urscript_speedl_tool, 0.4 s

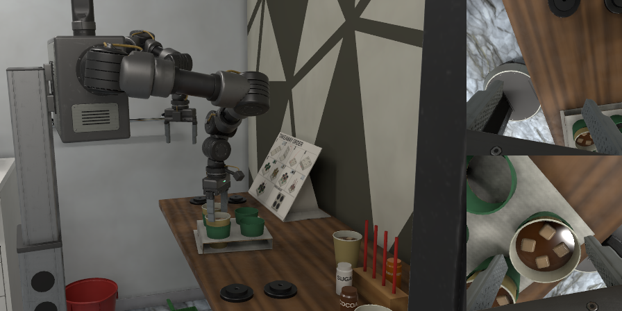R -56 502 1582, 0 100 0, -37 0 -93, 92. L -202 327 1944, 0 100 0, 97 0 -24, 93. Base. Camera 614, 0 20 98, 100 1 0

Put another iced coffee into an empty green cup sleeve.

speedl(in_tool([0.102, 0.096, -0.070, 0.01, 0.00, 0.06]), a=5) # right
rq_move(28) # right
speedl(in_tool([0.000, 0.000, 0.000, 0.00, 0.00, 0.00]), a=5) # left
rq_move(39) # left
set_base([0.000, 0.000, 0.000])
